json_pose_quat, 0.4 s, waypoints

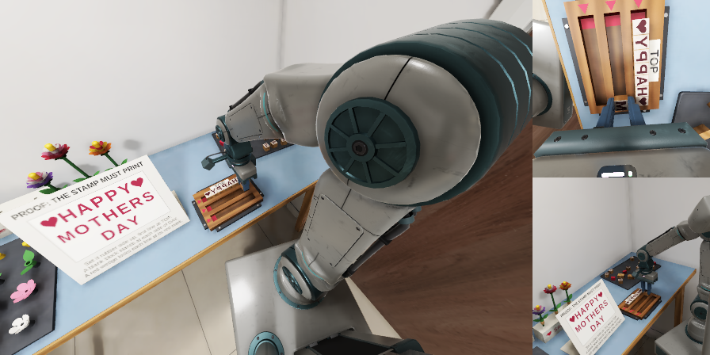R 354 102 48, 0 1 -100, 95 30 0, 23. Camera -4 129 530, 59 -18 -79, -28 -96 0
{"arm": {"position": [0.354, 0.102, 0.048], "rotation": [0.003, -0.592, -0.806, -0.001], "gripper": 0.023}}

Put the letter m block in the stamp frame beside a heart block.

{"arm": {"position": [0.354, 0.099, 0.033], "rotation": [0.003, -0.591, -0.807, -0.001], "gripper": 0.000}}
